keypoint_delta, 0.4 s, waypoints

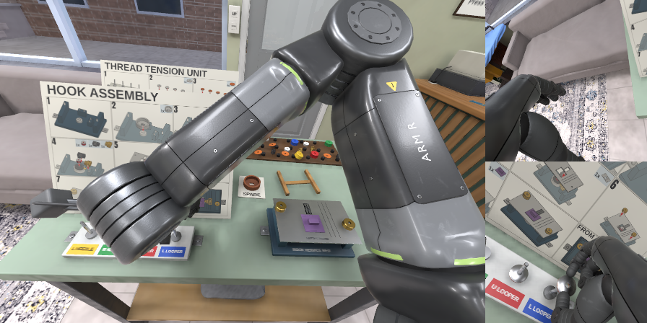R -117 350 201, -6 100 -3, -2 3 100, 12, tips 17 28 107, 17 65 108, 6 44 66, -10 41 59, -22 41 54. L -489 104 37, 0 100 0, 48 0 -88, 96, tips 15 12 123, 21 -106 124, 4 -106 125, -13 -107 122, -28 -104 102. Base. Head -29 32. Camera 416, 5 64 76, 100 -8 0

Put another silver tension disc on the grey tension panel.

R502511501495500502496500493t500502499i500497499m500500500r499500501l501499501 L500500500 B500500500 E500500
